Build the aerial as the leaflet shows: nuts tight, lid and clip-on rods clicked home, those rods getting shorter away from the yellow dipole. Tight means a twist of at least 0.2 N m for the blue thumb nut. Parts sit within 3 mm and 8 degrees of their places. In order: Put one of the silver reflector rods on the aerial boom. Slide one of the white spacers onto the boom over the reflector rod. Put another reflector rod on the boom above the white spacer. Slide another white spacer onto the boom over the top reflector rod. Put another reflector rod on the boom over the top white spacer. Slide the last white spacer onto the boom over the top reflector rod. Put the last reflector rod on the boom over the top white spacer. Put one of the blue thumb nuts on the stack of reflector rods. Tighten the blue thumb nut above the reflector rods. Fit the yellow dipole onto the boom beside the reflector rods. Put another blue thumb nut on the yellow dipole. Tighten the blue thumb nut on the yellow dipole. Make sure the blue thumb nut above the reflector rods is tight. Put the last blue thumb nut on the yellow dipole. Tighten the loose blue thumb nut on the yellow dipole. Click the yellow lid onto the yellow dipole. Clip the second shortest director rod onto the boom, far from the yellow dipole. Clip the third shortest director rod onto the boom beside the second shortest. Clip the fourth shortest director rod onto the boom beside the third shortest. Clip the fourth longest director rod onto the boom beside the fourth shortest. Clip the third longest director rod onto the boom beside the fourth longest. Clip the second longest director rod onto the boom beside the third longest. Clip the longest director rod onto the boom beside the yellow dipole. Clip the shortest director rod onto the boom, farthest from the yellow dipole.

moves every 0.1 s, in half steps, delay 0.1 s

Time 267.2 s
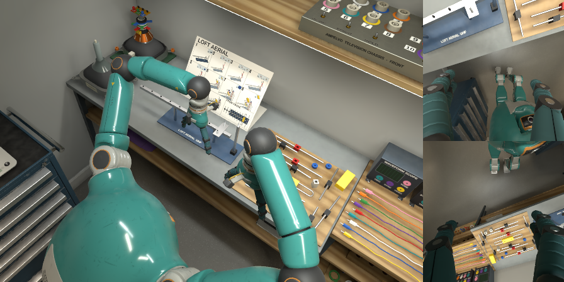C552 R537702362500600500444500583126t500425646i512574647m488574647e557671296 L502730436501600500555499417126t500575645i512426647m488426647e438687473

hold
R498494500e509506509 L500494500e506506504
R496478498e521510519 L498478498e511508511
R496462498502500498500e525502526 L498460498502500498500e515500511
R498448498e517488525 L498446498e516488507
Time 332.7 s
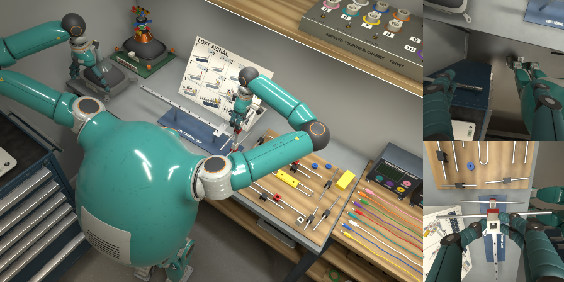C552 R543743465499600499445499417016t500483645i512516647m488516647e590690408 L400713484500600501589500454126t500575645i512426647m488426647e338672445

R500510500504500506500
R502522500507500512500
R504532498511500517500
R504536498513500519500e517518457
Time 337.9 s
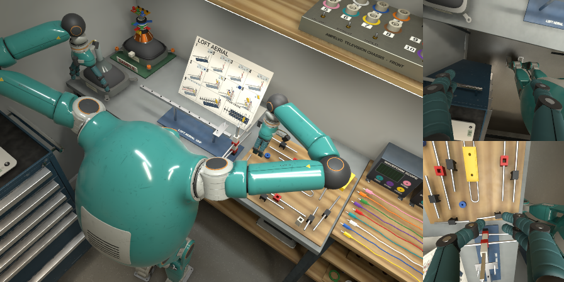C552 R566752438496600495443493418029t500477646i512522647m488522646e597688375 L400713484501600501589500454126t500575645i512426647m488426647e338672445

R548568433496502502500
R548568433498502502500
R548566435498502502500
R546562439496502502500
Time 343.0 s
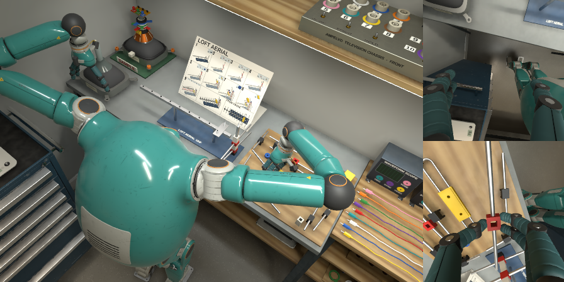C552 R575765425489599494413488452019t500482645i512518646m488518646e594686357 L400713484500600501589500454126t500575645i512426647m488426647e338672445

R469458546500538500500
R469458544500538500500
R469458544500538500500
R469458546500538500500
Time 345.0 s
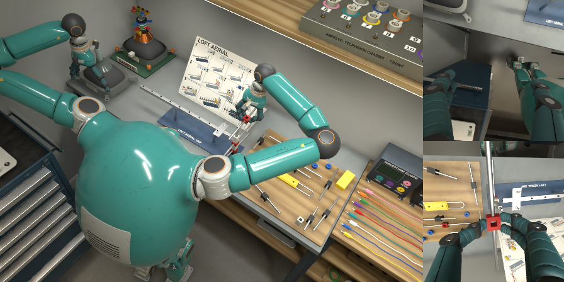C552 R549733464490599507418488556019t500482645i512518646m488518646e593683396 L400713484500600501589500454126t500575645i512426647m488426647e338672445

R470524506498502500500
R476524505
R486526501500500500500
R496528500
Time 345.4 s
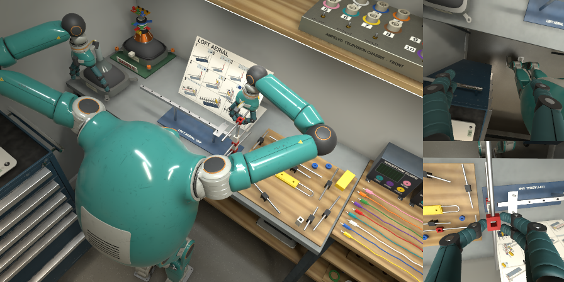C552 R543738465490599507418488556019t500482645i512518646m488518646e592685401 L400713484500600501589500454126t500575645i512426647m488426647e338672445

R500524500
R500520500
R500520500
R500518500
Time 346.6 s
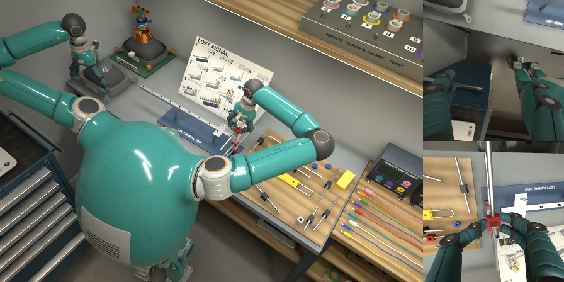C552 R543753465490599507418488556018t500483645i512518646m488518646e593692402 L400713484500600501589500454126t500575645i512426647m488426647e338672445

R498544500
R500528498
hold
hold
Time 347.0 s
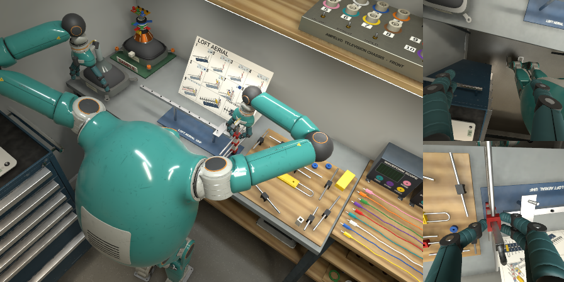C552 R543759465490599507418488556018t500483645i512518646m488518646e593695402 L400713484500600501589500454126t500575645i512426647m488426647e338672445

Rt500515494i500487496m500488496
Rt500501500i500499500m500499500
Rt500499500i500501500m500501500
Rt500497500i500503500m500503500
Rt500497500i500503500m500503500
Rt500497500
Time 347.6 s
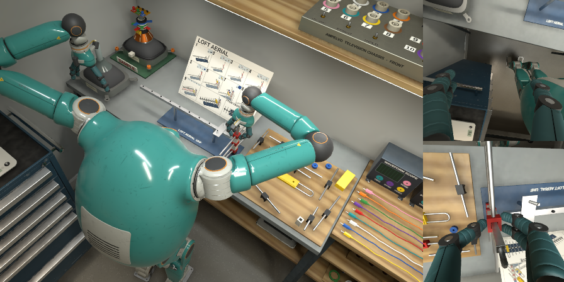C552 R543760465490599507418488556023t500480645i512520646m488521646e593695402 L400713484500600501589500454126t500575645i512426647m488426647e338672445

hold
Rt500497500i500501500
R500490502i500501500m500501500
R500472502i500501500
R500450500t500499500i500501500
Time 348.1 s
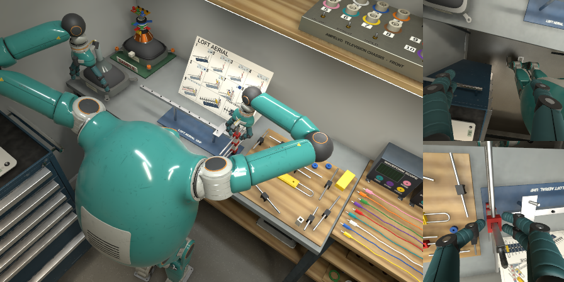C552 R543759465490599507418488556029t500477645i512522646m488522646e593695402 L400713484500600501589500454126t500575645i512426647m488426647e338672445

R500430500
R500422500
R500426500
R500438500
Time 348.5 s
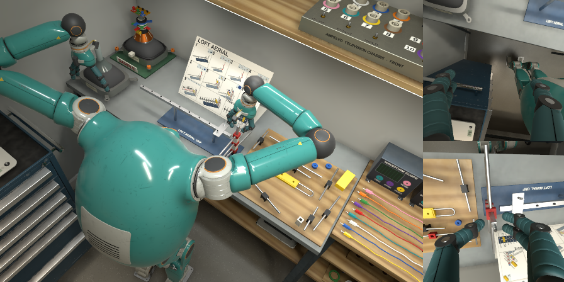C552 R543746465490599507418488556030t500476645i512523647m488523646e593689401 L400713484500600501589500454126t500575645i512426647m488426647e338672445

R500454500
R500474500
R500488500
R500498500
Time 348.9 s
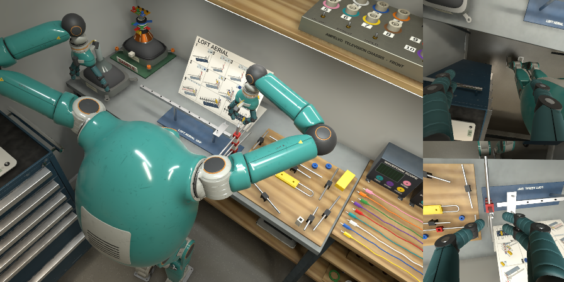C552 R543735465490599507418488556030t500476645i512523647m488523646e592685401 L400713484500600501589500454126t500575645i512426647m488426647e338672445

hold
hold
R513502483500502498500e505492478
R528504464e511490455
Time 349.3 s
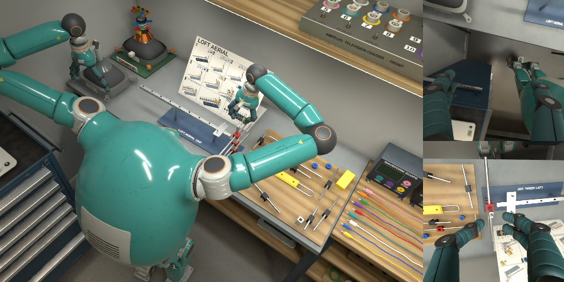C552 R543735465490599507418488556030t500476645i512523647m488523646e592685401 L400713484500600501589500454126t500575645i512426647m488426647e338672445

R544508443498504498500
R552518427496506498500
R557528423498506498500
R557538423498506498500
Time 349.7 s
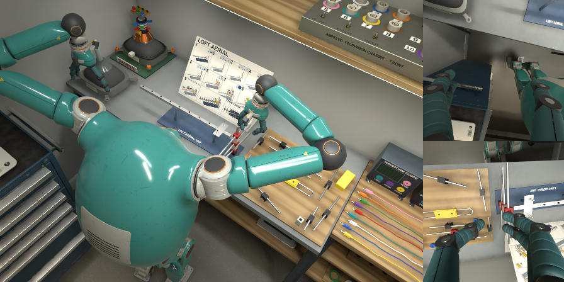C552 R553738452492600506420490559030t500476645i512523647m488523646e595684387 L400713484501600501589500454126t500575645i512426647m488426647e338672445

R555542425496506498500
R555544425496506498500
R555544425498506498500
R555544425498506498500
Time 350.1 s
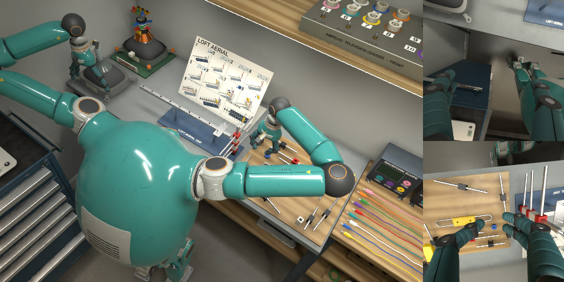C552 R565747435494600505423492563030t500476645i512523647m488523646e595683366 L400713484501600501589500454126t500575645i512426647m488426647e338672445

R557544425498504496500
R557544425496504496500
R557544425496506498500
R555544425498506498500
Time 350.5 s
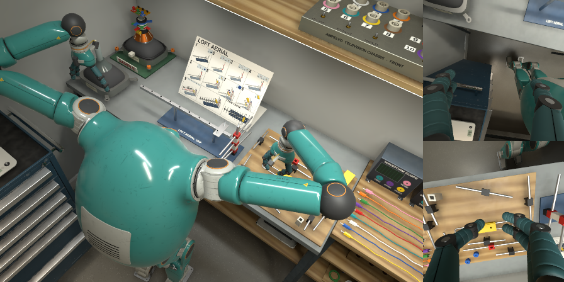C552 R577757419496600503425495566030t500476645i512523647m488523646e589679347 L400713484501600501589500454126t500575645i512426647m488426647e338672445

R555544425498506496500
R555542425498506496500e470484458
R555544423496506498500
R555542425498506498500
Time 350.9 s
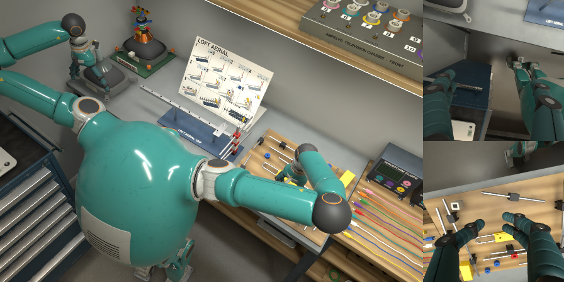C552 R589766402498600502428497569030t500476645i512523647m488523646e582674337 L400713484501600501589500454126t500575645i512426647m488426647e338672445

R550540431498506498500
R546534441498504496500
R535528454
R524518467498502498500
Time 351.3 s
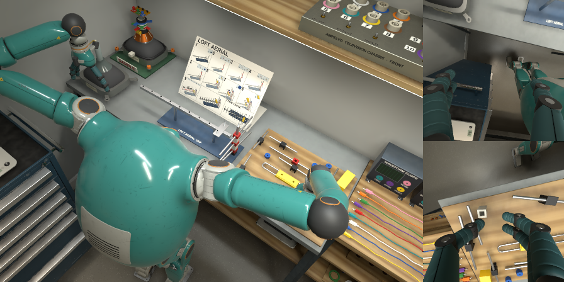C552 R599775388500600501430499572030t500476645i512523647m488523646e578672332 L400713484500600501589500454126t500575645i512426647m488426647e338672445

R511508483
hold
R500500500
hold
R500504502
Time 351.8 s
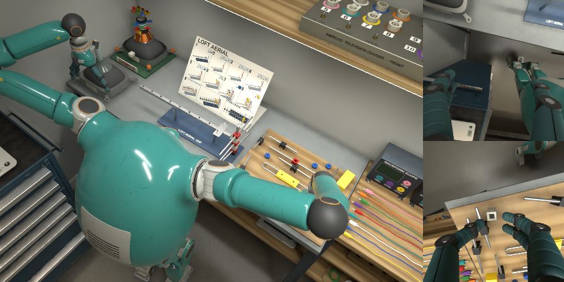C552 R602776385500600500431500573030t500476645i512523647m488523646e577671332 L400713484500600501589500454126t500575645i512426647m488426647e338672445

R498518504
R498532504
R500534502
R500530500
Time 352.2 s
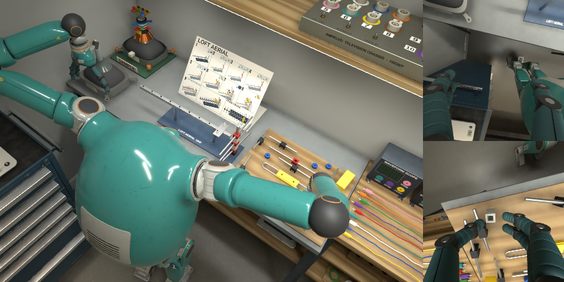C552 R601780386500600500431500573030t500476645i512523647m488523646e579673334 L400713484500600501589500454126t500575645i512426647m488426647e338672445

R498526500
R498524500
R500514500
R500504500
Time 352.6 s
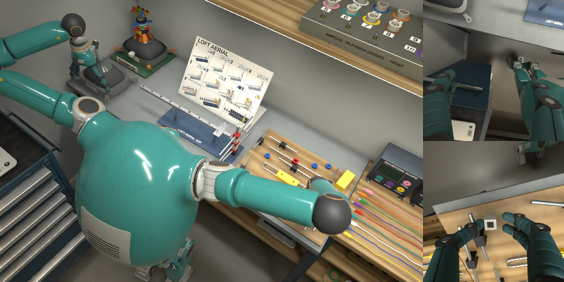C552 R601786386500600500431500572030t500476645i512523647m488523646e582675336 L400713484500600501589500454126t500575645i512426647m488426647e338672445

hold
hold
Rt500504500i500495500m500496500
hold
Rt500504500i500495500
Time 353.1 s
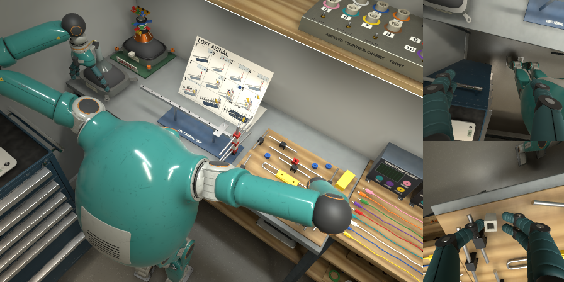C552 R601786386500600500431500573027t500477645i512521647m488522646e582675337 L400713484500600501589500454126t500575645i512426647m488426647e338672445

Rt500504500i500495500m500496500
Rt500504500m500496500
Rt500502500i500498500m500499500
Rt500506498i500495498m500496499
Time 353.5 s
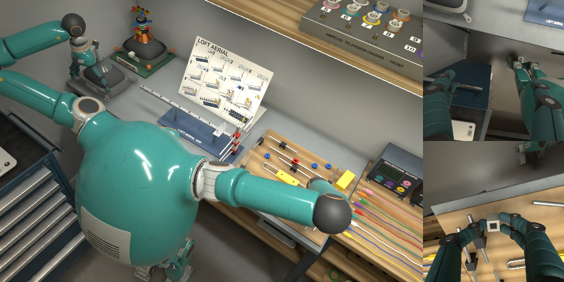C552 R601786386500600500431500573018t500482645i512517647m488517646e582675337 L400713484500600501589500454126t500575645i512426647m488426647e338672445

Rt500510496i500492497m500493498
Rt500512495i500490496m500491497
Rm500491497
R500494500t500511496
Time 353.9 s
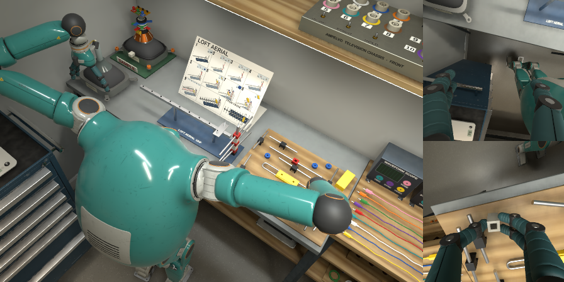C552 R601786386500600500431500573015t500484644i512515646m488516646e582675337 L400713484500600501589500454126t500575645i512426647m488426647e338672445

R500482500
R500470500
R500462500
R500462500
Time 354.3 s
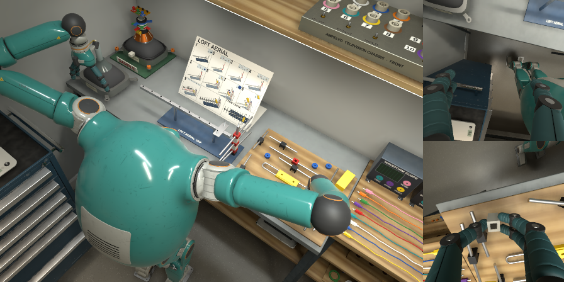C552 R601782386500600500431500573015t500484645i512515646m488516646e580674335 L400713484500600501589500454126t500575645i512426647m488426647e338672445

R502468500
R500478500
hold
hold
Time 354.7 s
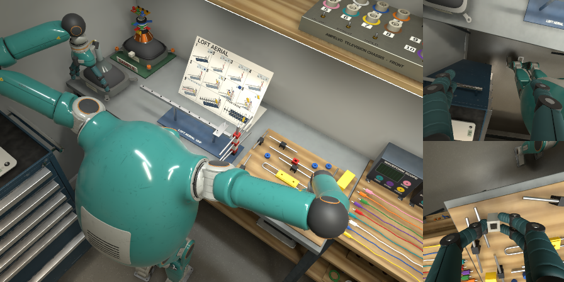C552 R601776386500600500431500572015t500484645i512515646m488516646e577671332 L400713484500600501589500454126t500575645i512426647m488426647e338672445

hold
R489490517500508500500e502508498
R474478536500518500500
R461466556500528500500
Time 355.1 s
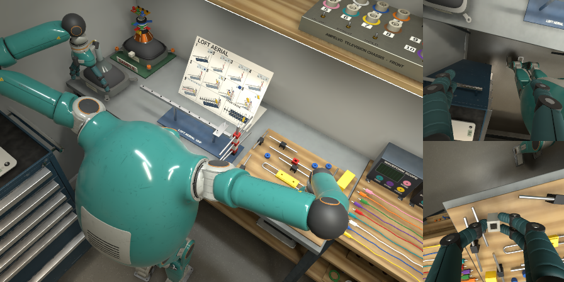C552 R599774388500600500434500575015t500484645i512515646m488516646e577671332 L400713484500600501589500454126t500575645i512426647m488426647e338672445

R452458567500534500500
R446456573502536500500
R445456575502538500500
R445454577500538500500
